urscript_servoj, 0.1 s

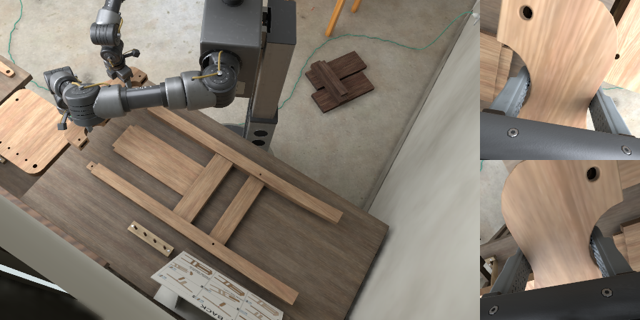R joints 84 -2 -108 86 -72 -5 126, 471 3 145, 0 0 -100, -79 61 0, 63. L joints 91 18 -121 75 -60 8 36, 592 213 148, 0 1 -100, 92 -39 0, 62. Torso joints 871. Base. Camera 46 946 1551, -5 -41 -91, -100 -5 7
servoj([1.4647, -0.0370, -1.8876, 1.4928, -1.2516, -0.0812, 2.1943]) # right
rq_move(110) # right
servoj([1.5813, 0.3198, -2.1156, 1.3120, -1.0492, 0.1367, 0.6269]) # left
rq_move(110) # left
set_torso([0.871])
set_base([0.000, 0.000, 0.0000])

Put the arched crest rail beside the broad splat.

servoj([1.4152, -0.0590, -1.9185, 1.4087, -1.2150, -0.0968, 2.1376]) # right
rq_move(162) # right
servoj([1.5293, 0.3006, -2.1314, 1.2340, -1.0156, 0.1396, 0.5852]) # left
rq_move(163) # left
set_base([0.000, 0.000, 0.0005])
